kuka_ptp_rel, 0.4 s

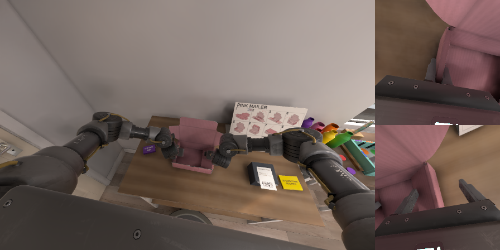R joints 66 14 -109 97 -59 -54 -8, 498 -88 60, 48 2 -88, -8 -99 -7, 100. L joints 62 23 -106 95 -48 -51 -33, 504 149 25, 43 -1 -90, -2 -100 0, 9. Torso joints 877. Base. Camera 126 14 769, 64 11 -76, 17 -99 0

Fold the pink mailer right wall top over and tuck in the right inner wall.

R: PTP_REL {A1 0.73, A2 -1.46, A3 -1.71, A4 -1.06, A5 -0.74, A6 0.12, A7 -0.10}
R: GRIP(99.6)
L: PTP_REL {A1 -0.05, A2 0.04, A3 -0.14, A4 -0.08, A5 0.34, A6 0.03, A7 -0.21}
L: GRIP(0.0)
SET_torso({t1 0.9})
